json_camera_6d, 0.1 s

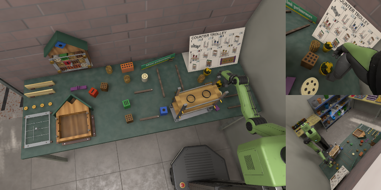R 576 -104 1422, 0 38 92, -20 -91 38, 70, tips 15 5 124, 24 89 125, 6 89 125, -10 40 66. Base. Camera 1381, -1 -38 -92
{"arm": {"position": [0.576, -0.104, 1.422], "rotation": [-0.980, 0.183, -0.073, -0.197, -0.905, 0.377], "gripper": 0.070, "thumb": [0.015, 0.005, 0.124], "index": [0.024, 0.089, 0.125], "middle": [0.006, 0.089, 0.125], "ring": [-0.010, 0.040, 0.066]}, "base": [0.000, 0.000, 0.000]}

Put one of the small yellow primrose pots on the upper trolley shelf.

{"arm": {"position": [0.576, -0.093, 1.451], "rotation": [-0.980, 0.182, -0.074, -0.197, -0.906, 0.376], "gripper": 0.070, "thumb": [0.015, 0.005, 0.124], "index": [0.023, 0.089, 0.125], "middle": [0.006, 0.090, 0.125], "ring": [-0.010, 0.040, 0.066]}, "base": [0.000, 0.000, 0.000]}
